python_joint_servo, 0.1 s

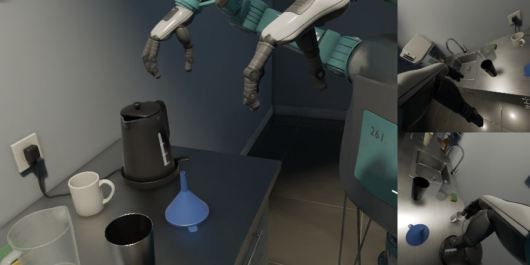R joints 127 50 -88 91 86 -88 40, 536 -280 371, 0 0 -100, 100 1 0, 62, tips 15 8 124, 21 85 126, 4 85 125. L joints 134 27 -84 93 91 -96 66, 473 95 417, 0 0 -100, -100 0 0, 96, tips 15 12 123, 21 -106 124, 4 -106 125. Torso joints 338. Camera 759 522 600, -29 -85 -43, -93 36 -8
right.servo_j([2.213, 0.878, -1.531, 1.588, 1.506, -1.531, 0.703])
right.gripper.move(0.062)
right.move_thumb(0.015, 0.008, 0.124)
right.move_index(0.021, 0.085, 0.126)
right.move_middle(0.004, 0.085, 0.125)
left.servo_j([2.337, 0.470, -1.467, 1.622, 1.592, -1.682, 1.153])
left.gripper.move(0.096)
left.move_thumb(0.015, 0.012, 0.123)
left.move_index(0.021, -0.106, 0.124)
left.move_middle(0.004, -0.106, 0.125)
torso.move(0.338)

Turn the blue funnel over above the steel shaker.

right.servo_j([2.117, 0.882, -1.600, 1.662, 1.433, -1.397, 0.780])
right.gripper.move(0.042)
right.move_thumb(0.015, 0.019, 0.124)
right.move_index(0.021, 0.074, 0.126)
right.move_middle(0.004, 0.073, 0.125)
